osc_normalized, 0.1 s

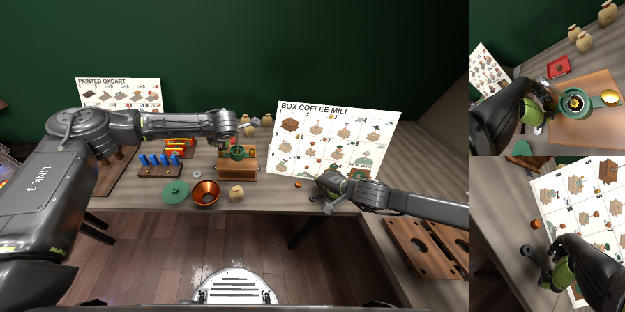R 416 -350 19, 11 -29 -95, 94 34 0, 16, tips 17 25 107, 17 69 108, 6 44 74, -10 40 66, -21 39 60. L 553 47 114, -1 1 -100, -94 -34 0, 16, tips 16 -31 124, 23 -62 125, 6 -63 125, -10 -40 63, -21 -40 57. Base. Head 0 47. Camera 102 -3 558, 69 0 -73, 0 -100 0

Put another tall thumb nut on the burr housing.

[0.000, 0.000, 0.000, 0.000, 0.000, 0.000, 0.68, 0.000, 0.000, 0.000, 0.000, 0.000, 0.000, 0.000, 0.000, 0.000, 0.000, 0.000, 0.000, 0.000, 0.000, 0.000, -0.001, 0.001, -0.003, 0.002, 0.004, -0.339, 0.97, 0.000, 0.000, 0.000, 0.000, 0.000, 0.000, 0.000, 0.000, 0.000, 0.000, 0.000, 0.000, 0.000, 0.000, 0.000, 0.000, 0.000, 0.000, 0.000, 0.000]
